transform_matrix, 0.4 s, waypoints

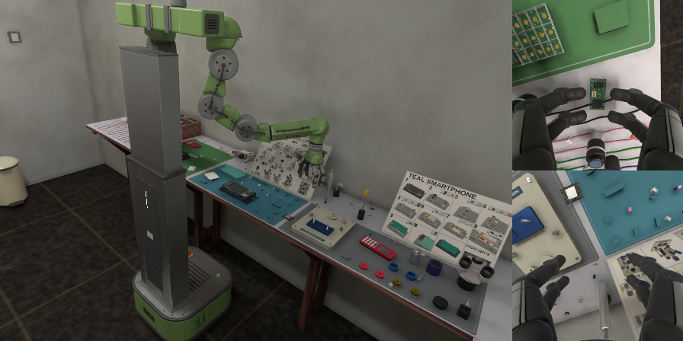R 362 -491 141, 0 0 -100, 40 91 0, 92, tips 18 -54 146, 18 54 146, -18 54 146, -18 -54 146. L 214 566 18, 0 0 -100, -96 29 0, 30, tips 19 23 130, 18 -23 131, -18 -23 131, -18 23 131. Base. Camera -808 -1088 807, 70 55 -45, 64 -76 7
right matrix: -0.915 0.405 0.001 0.362 0.405 0.915 -0.003 -0.491 -0.002 -0.002 -1.000 0.141; gripper: 0.092; thumb: 0.018 -0.054 0.146; index: 0.018 0.054 0.146; middle: -0.018 0.054 0.146; ring: -0.018 -0.054 0.146
left matrix: -0.289 -0.957 0.000 0.214 -0.957 0.289 0.000 0.566 0.000 0.000 -1.000 0.018; gripper: 0.030; thumb: 0.019 0.023 0.130; index: 0.018 -0.023 0.131; middle: -0.018 -0.023 0.131; ring: -0.018 0.023 0.131
base: 0.000 0.000 0.000

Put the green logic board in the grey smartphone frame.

right matrix: -0.914 0.405 0.002 0.362 0.405 0.914 -0.003 -0.491 -0.003 -0.001 -1.000 0.141; gripper: 0.093; thumb: 0.018 -0.055 0.147
left matrix: -0.289 -0.957 0.000 0.214 -0.957 0.289 0.000 0.565 0.000 0.000 -1.000 -0.006; index: 0.018 -0.023 0.130
